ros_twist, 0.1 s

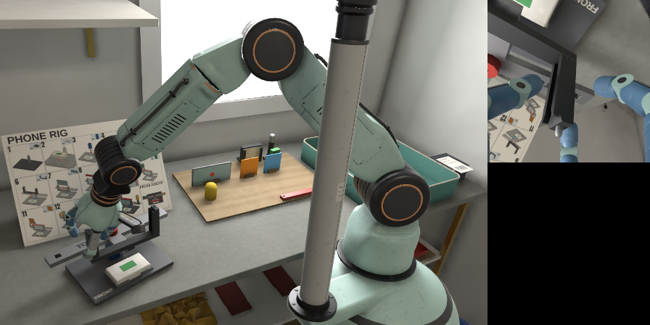R 294 544 159, 32 24 -92, -32 94 13, 53, tips 0 -36 147, 29 18 146, -29 17 147. Base. Camera -467 620 772, 75 -45 -48, -47 -88 8

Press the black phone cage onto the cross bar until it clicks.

twist: {linear: {x: 0.000, y: 0.000, z: 0.015}, angular: {x: 0.00, y: 0.00, z: 0.00}}
gripper: {position: 0.051}
thumb: {thumb_x: 0.000, thumb_y: 0.023, thumb_z: 0.001}
index: {index_x: -0.022, index_y: -0.011, index_z: 0.001}
middle: {middle_x: 0.024, middle_y: -0.018, middle_z: 0.001}
cmd_vel: {linear: {x: 0.000, y: 0.000}, angular: {z: 0.00}}
